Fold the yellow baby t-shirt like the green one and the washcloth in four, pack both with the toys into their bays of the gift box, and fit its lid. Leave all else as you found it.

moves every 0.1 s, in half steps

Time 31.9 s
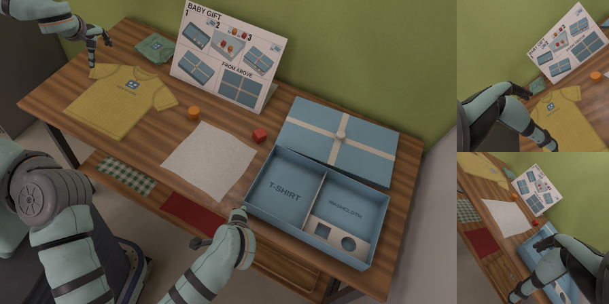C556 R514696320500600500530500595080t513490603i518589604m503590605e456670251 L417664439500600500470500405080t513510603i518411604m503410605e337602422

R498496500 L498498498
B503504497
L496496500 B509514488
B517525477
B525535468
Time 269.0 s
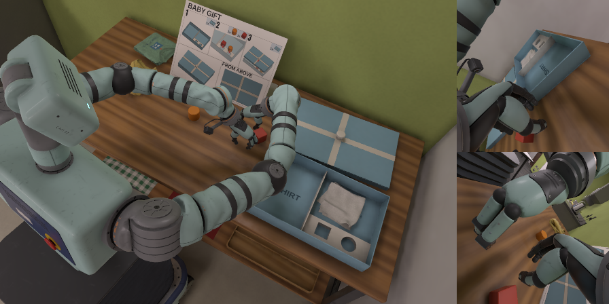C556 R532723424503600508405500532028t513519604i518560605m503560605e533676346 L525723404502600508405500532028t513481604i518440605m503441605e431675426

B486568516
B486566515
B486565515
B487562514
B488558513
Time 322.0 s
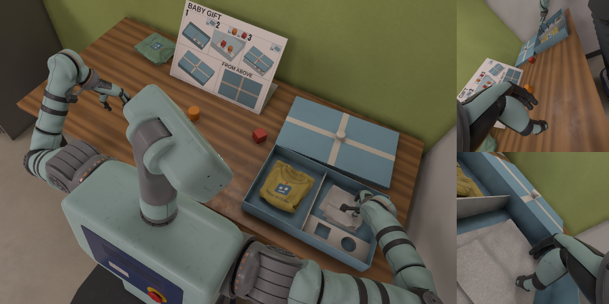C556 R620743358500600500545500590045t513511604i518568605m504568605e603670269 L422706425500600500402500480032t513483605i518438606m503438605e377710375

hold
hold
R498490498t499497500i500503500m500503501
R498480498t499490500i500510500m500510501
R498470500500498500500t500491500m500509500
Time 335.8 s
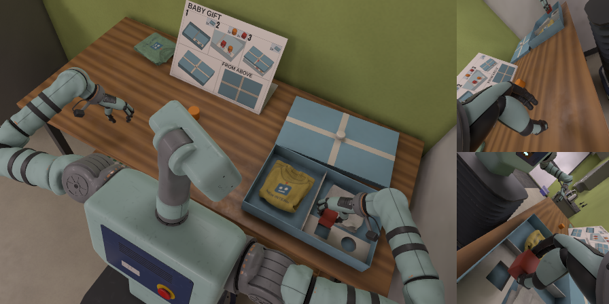C556 R587722341500600500414500550035t513514604i517561606m503561606e601668260 L422721425500600500402500480032t513483605i518438606m503438605e356694367

R505530480500498500500
R503532486
R503532490
R500526494
R498518496
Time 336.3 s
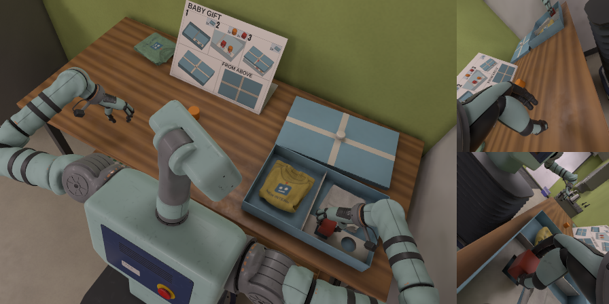C556 R588732337499600500413499549035t513514604i517561606m503561606e601673258 L422721425500600500402500480032t513483605i518438606m503438605e356694367

R498508496
hold
hold
hold
R498500498
R498502500500498498500
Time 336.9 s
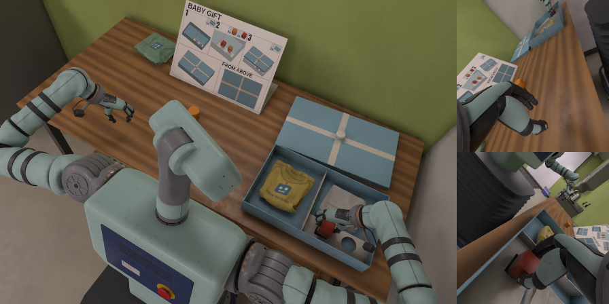C556 R588734337500600500413500549035t513514604i517561606m503561606e601674258 L422721425500600500402500480032t513483605i518438606m503438605e356694367

R498506500
R498508498
R498508498
R500508498
R500496498
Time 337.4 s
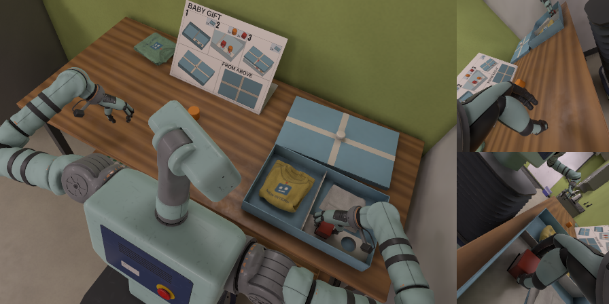C556 R588736337500600500412500548035t513514604i517561606m503561605e601677258 L422721425500600500402500480032t513483605i518438606m503438605e356694367

hold
R500496500
hold
hold
hold
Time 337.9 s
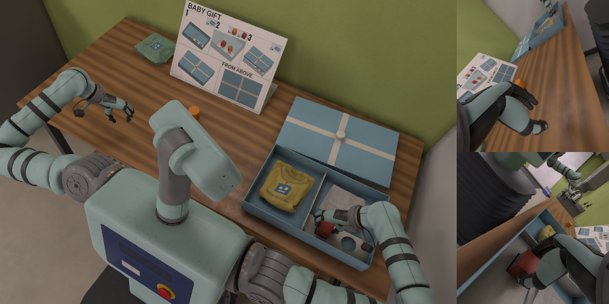C556 R588735337501600500412500548035t513514604i517561606m503561606e601676258 L422721425500600500402500480032t513483605i518438606m503438605e356694367

R500498498
R500502500
R500504500
R500506498
R498508498
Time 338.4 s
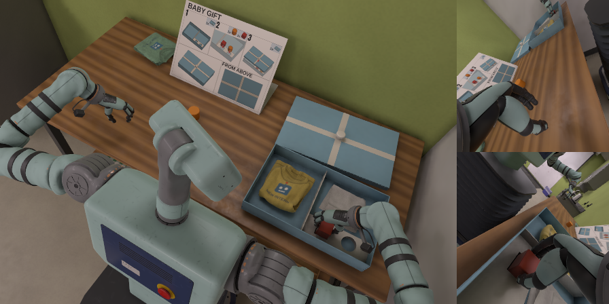C556 R588737337501600500412500548035t513514604i517561606m503561606e601677258 L422721425500600500402500480032t513483605i518438606m503438605e356694367

R498508498500500502500
R500506498
R500504498
hold
hold
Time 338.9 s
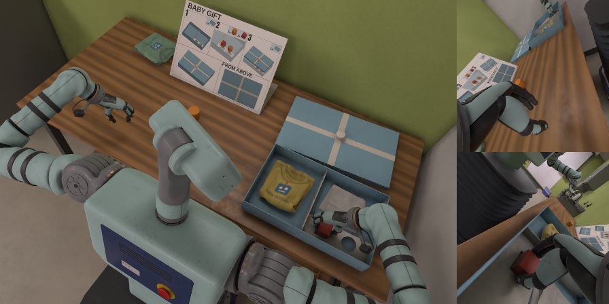C556 R588739338500600500412500548036t512512605i517562606m503562606e601679259 L422721425500600500402500480032t513483605i518438606m503438605e356694367

Rt500511499i500494499m500496499
Rt500502500i500499500m500499500
Rt500499500i500501500m500501500
Rt500499500i500502500m500502500
Rt500498500i500502500m500502500
Rt500498500i500503500m500503500
Rt500493500i500508500m500508500
Rt500489500i500513500m500513500
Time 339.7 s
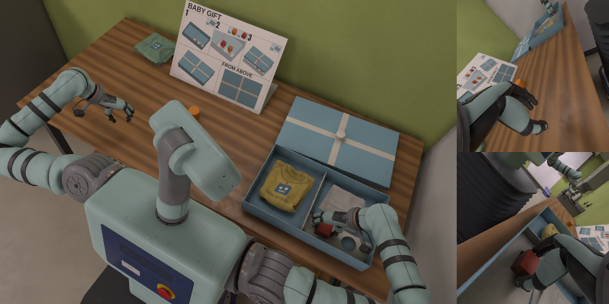C556 R588739337500600500412500548047t512508605i517568606m503568606e601679259 L422721425500600500402500480032t513483605i518438606m503438605e356694367

Rt500492500
Rm500506499
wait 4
Rt500501500
hold
hold
R500486498
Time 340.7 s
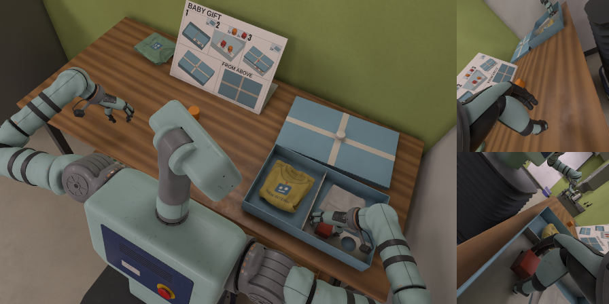C556 R588739337500600500412500548062t512502605i517577606m503576605e601679259 L422721425500600500402500480032t513483605i518438606m503438605e356694367

R498476500
R498470500500502500500
R498464498
R496456502500502500500
R492450508500504498500
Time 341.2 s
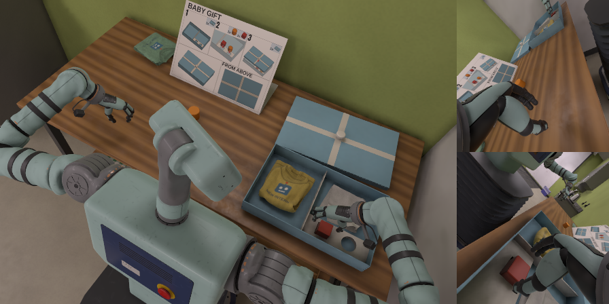C556 R588730338500600500413500549062t512502605i517577606m503576605e601672258 L422721425500600500402500480032t513483605i518438606m503438605e356694367

R483448517500508500500
R474450527500510502500
R468464538500512500500
R461480546500512500500
R455488554502512502500
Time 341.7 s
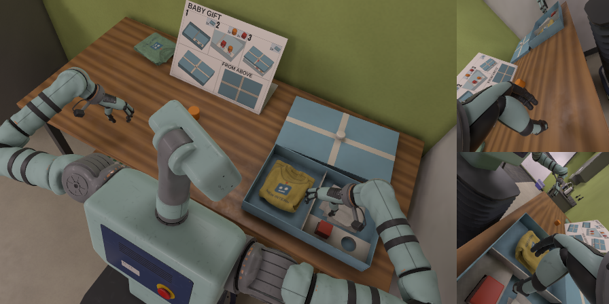C556 R579720349500600499419501558062t512502605i517577606m503576605e603671264 L422721425500600500402500480032t513483605i518438606m503438605e356694367

R448490561502512502500
R444490567502512500500
R442490569504512500500
R438492571504512502500
R438494571502512502500
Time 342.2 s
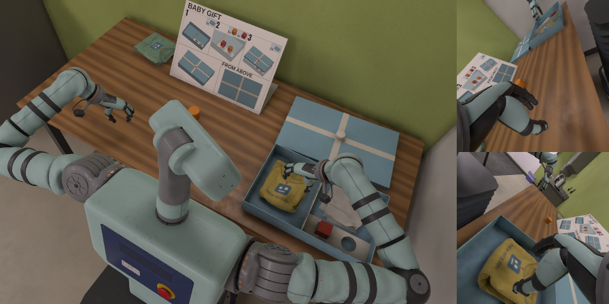C556 R565718366500600500425500567062t512502605i517577606m503576605e608684284 L422721425500600500402500480032t513483605i518438606m503438605e356694367

R440496569502510502500
R440498567504510500500
R440498563504510500500
R442498561504508502500
R442498561504506502500
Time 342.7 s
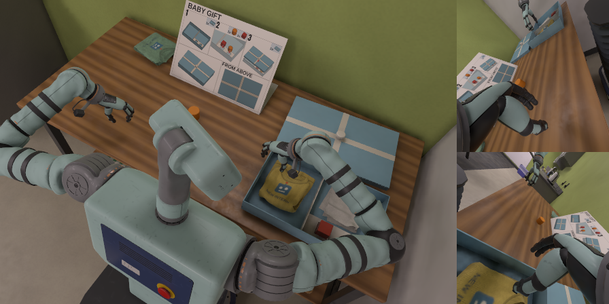C556 R547718386499600501432498573062t512502605i517577606m503576605e605690309 L422721425500600500402500480032t513483605i518438606m503438605e356694367

R440498563502508500500
R440498563502508500500
R440498561504506502500
R441500559504506502500e456516572
R441500559504508500500e452514569
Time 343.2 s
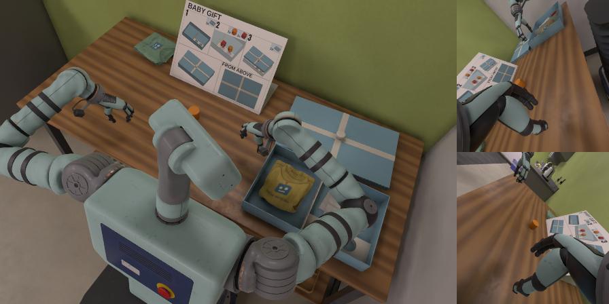C556 R530718404498600502437497578062t512502605i517577606m503576605e595692331 L422722425500600500402500480032t513483605i518438606m503438605e356694367

R441500559504506500500
R441500559502506502500
R440500561502506502500
R441500559504506500500
R441500557504508500500
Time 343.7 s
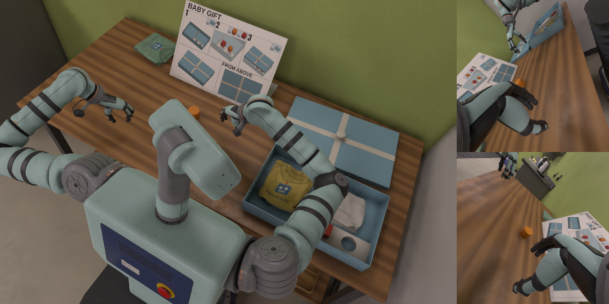C556 R515719420498600503441497581062t512502605i517577606m503576605e580691349 L422722426500600500402500480032t513483605i518438606m503438605e356694367

R441500559504508502500
R438502561504506502500
R436506565504508500500
R434510566504508500500
R434514566504508502500
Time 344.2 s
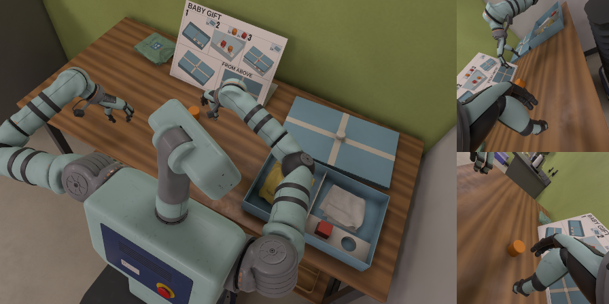C556 R495720440497600504448495585062t512502605i517577606m503576605e559689362 L422722425500600500402500480032t513483605i518438606m503438605e356693367

R438518561504508502500
R445522551504508500500
R460526536
R473528522e446492507
R483536513e462494504
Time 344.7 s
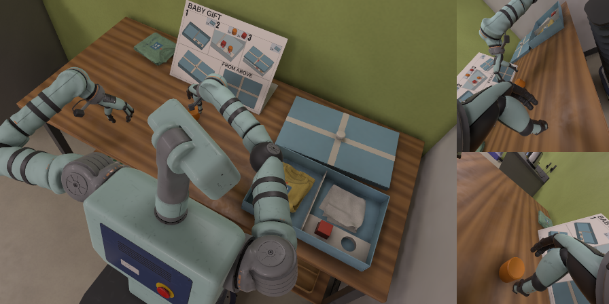C556 R483728451497600505451494587062t512502605i517577606m503576605e537687367 L422722425500600500402500480032t513483605i518438606m503438605e356693367

R492546508e470504500
R496542502e478508499
R500534498e486506499
R500526496e488506497
R500518496e488506497
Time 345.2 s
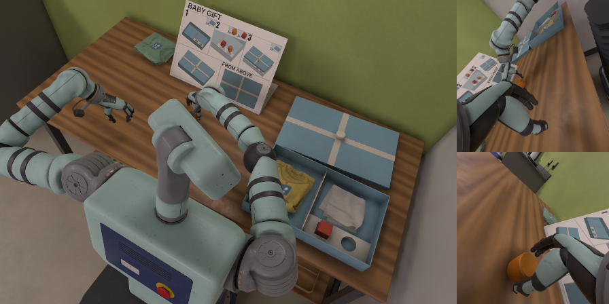C556 R482739453497600506451494587062t512502605i517577606m503576605e533688367 L422722425500600500402500480032t513483605i518438606m503438605e356694367

hold
hold
hold
hold
R502496494
hold
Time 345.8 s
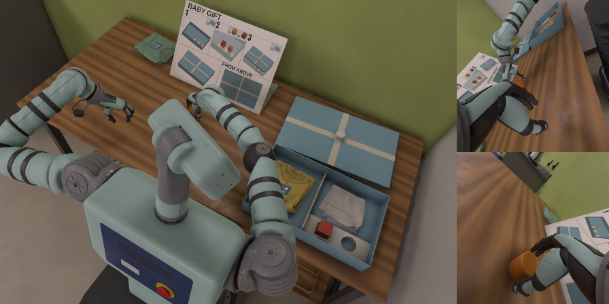C556 R483739452497600506451494587062t512502605i517577606m503576605e532688367 L422722425500600500402500480032t513483605i518438606m503438605e356694367

R502496494
hold
hold
R500496494t500502500i500499500m500497500
R498494494t500508500i500493500m500492500
R498494494502500502500t500511500i500490500m500488500e500490502
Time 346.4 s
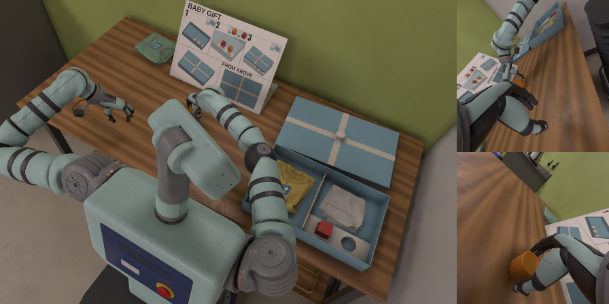C556 R482739452497600506451494587057t512504605i517575606m503574605e533688367 L422722425500600500402500480032t513483605i518438606m503438605e356694367

R498494494t500511500i500490500m500488500e502488502
R500496494t500510500i500490500m500493500
Rt500503500i500495500m500495500
Rt500499500i500499500m500499500
Rt501505499i500496499m500497499
Rt501513498i500492498m501496499
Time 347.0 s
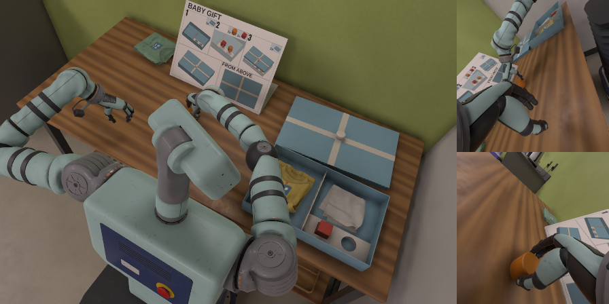C556 R482739452496600506451493587039t512512605i517564606m503564605e534686367 L422722425500600500402500480032t513483605i518438606m503438605e356694367

Rt501517497i500490498m501495499
hold
Rt501518497i500489498m500493498
hold
hold
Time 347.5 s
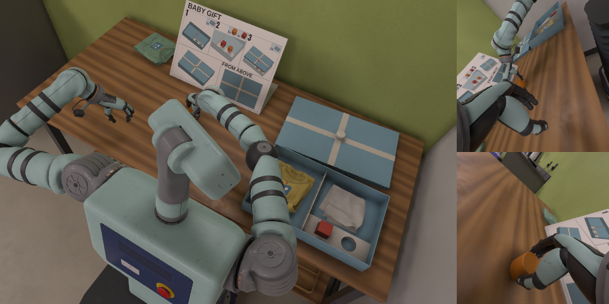C556 R482739452496600506451493587037t512513605i518563605m503563605e534687367 L422722425500600500402500480032t513483605i518438606m503438605e356694367

R502486496
R502476496
R502468496
R502462494e504476502
R504458492e508472504
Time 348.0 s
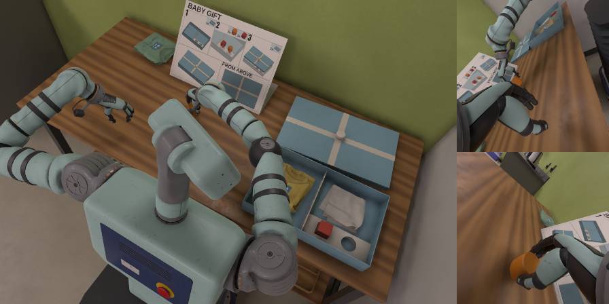C556 R482732452496600507451492587037t512513605i518563605m503563605e536683367 L422722425500600500402500480032t513483605i518438606m503438605e356693367

R509456490
R517452481
R528450470498500500500
R539454456
R547460445
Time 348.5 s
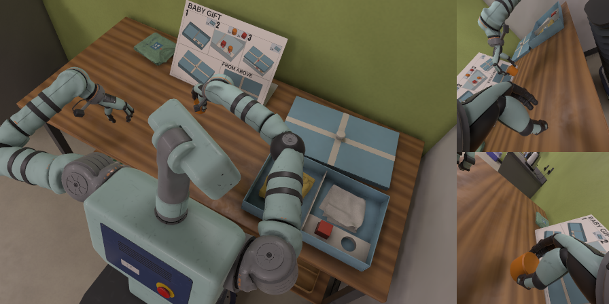C556 R489720444497600506451493587037t512513605i518563605m503563605e549674366 L422722425500600500402500480032t513483605i518438606m503438605e356694367

R554474439
R556486439
R556492439t502517497i499489498e572484466
R558492437498498500500
R560492435
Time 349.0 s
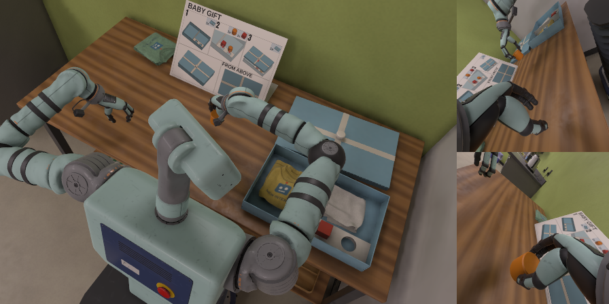C556 R505717428497600507451492587037t513513605i518563605m503563605e571669357 L422722425500600500402500480032t513483605i518438606m503438605e356694367

R562494435498496500500
R562496435
R562496435498496500500
R564496433498496500500
R564494433498496500500
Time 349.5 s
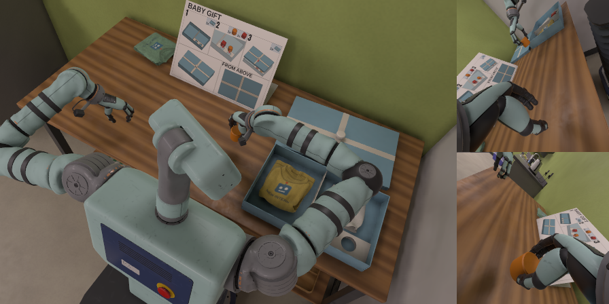C556 R522716411496600507448492585037t513513605i518563605m503563605e590668341 L422722425500600500402500480032t513483605i518438606m503438605e356694367

R564496432498494500500
R566496432
R566498434498496500500
R564498433498494500500
R564498433
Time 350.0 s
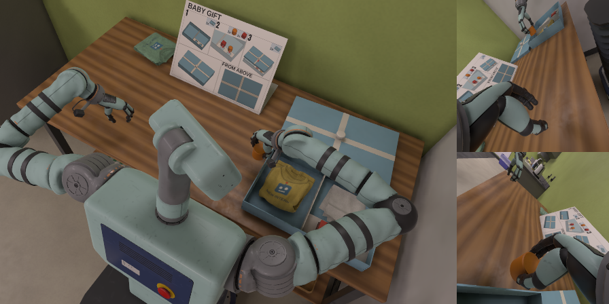C556 R540716393496600506444492583037t513513605i518563605m503563605e603666319 L422722425500600500402500480032t513483605i518438606m503438605e356694367

R560498439498496500500
R536498462
R513498487
hold
hold
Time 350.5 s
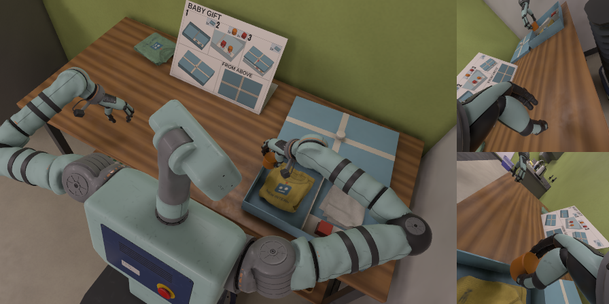C556 R546716386496600506443493582037t513513605i518563605m503563605e606666307 L422722425500600500402500480032t513483605i518438606m503438605e356694367

hold
hold
hold
R500498498
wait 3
R528498470500498500500
R553498443500496500500
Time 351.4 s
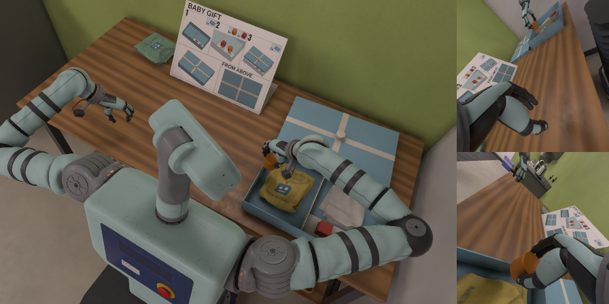C556 R547716386496600505443493582037t513513605i518563605m503563605e607665303 L422722426500600500402500480032t513483605i518438606m503438605e356694367

R562496433
R564496435500496500500
R564498437500496500500
R564500437500496500500
R564498435500496500500
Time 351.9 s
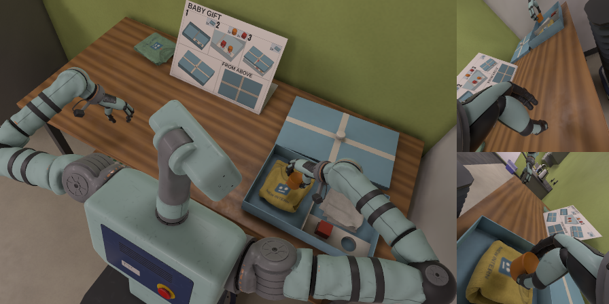C556 R564716369496600506440493580037t513513605i518563605m503563605e606661279 L422721425500600500402500480032t513483605i518438606m503438605e356694367

R564498435498496500500
R564498437498496500500
R564500437498494500500
R564500435
R562500435500496500500
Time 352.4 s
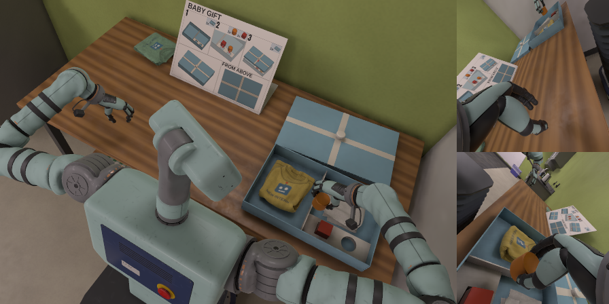C556 R584717350495600505437493577037t513513605i518563605m503563605e598654262 L422721425500600500402500480032t513483605i518438606m503438605e356694367

R560500437500494500500
R560502437
R560506437498496498500e484502469
R558514437498494498500e492522471
R547522445500494500500e497526480
